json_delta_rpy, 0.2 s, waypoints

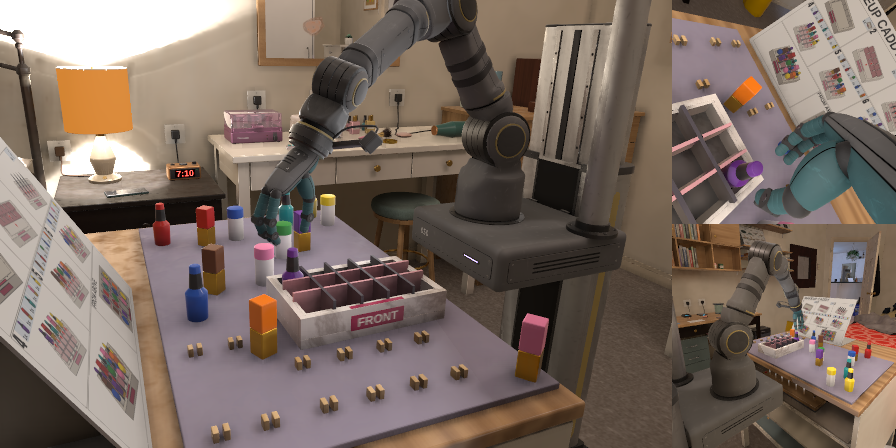R 541 166 127, -7 -9 -99, 95 28 -10, 39, tips 13 14 104, 18 65 105, 4 65 105. Base. Camera 767 843 377, -38 -87 -32, -92 39 2

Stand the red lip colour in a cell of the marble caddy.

{"arm": {"position": {"x": 10.0, "y": -49.1, "z": 8.6}, "rotation": {"roll": 1.0, "pitch": -0.3, "yaw": 4.0}, "grip": 0.49, "thumb": {"thumb_x": 0.1, "thumb_y": -0.5, "thumb_z": 0.0}, "index": {"index_x": -0.1, "index_y": 0.4, "index_z": -0.6}, "middle": {"middle_x": 0.0, "middle_y": 0.4, "middle_z": 0.1}}, "base": {"forward": 0.0, "left": -0.2, "turn_left": 0.0}}
